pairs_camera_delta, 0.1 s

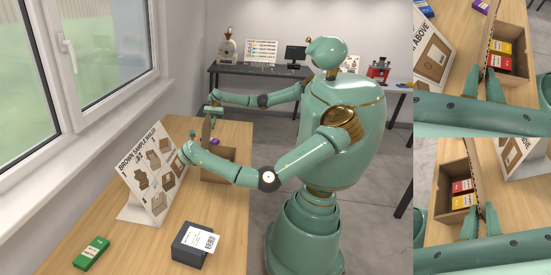R 25 -62 1398, -16 89 -42, -98 -11 15, 13. L -33 86 1117, 13 14 98, 98 10 -14, 13. Base. Camera 785, 3 -88 -48

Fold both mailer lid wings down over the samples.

R: position x=+3 y=+0 z=-1 rotation rx=-0.1 ry=+3.1 rz=+1.6 grip=-3 | L: position x=+2 y=+0 z=+1 rotation rx=+0.1 ry=-3.1 rz=-1.7 grip=-3 | base forward=+0 left=+0 turn_left=+0.0
